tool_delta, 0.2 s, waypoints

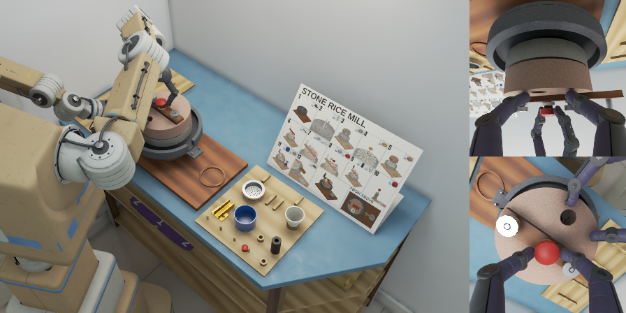R -234 1005 1075, 0 100 -1, -99 0 17, 32, tips 0 -25 146, 0 23 146. L -298 1030 1035, 70 58 43, -52 0 85, 50, tips 0 33 146, 0 -33 146. Base. Camera 1229, 0 77 64, 100 0 0

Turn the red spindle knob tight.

R501500500499500452506t500498500i500504500 L502500501500500500502t500501501i500498501
